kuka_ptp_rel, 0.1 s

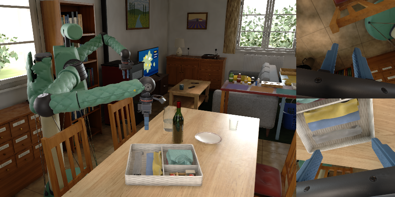R joints 105 116 -95 106 86 -100 12, 358 -876 298, 0 0 -100, -39 -92 0, 97. L joints 117 44 -111 133 103 -76 3, 541 114 332, 0 0 -100, -99 -17 0, 29. Torso joints 699. Base. Camera -78 -1997 811, 35 89 -30, 93 -37 0

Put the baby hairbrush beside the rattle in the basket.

R: PTP_REL {A1 0.23, A2 1.47, A3 1.35, A4 2.23, A5 0.25, A6 -1.34, A7 0.63}
R: GRIP(101.6)
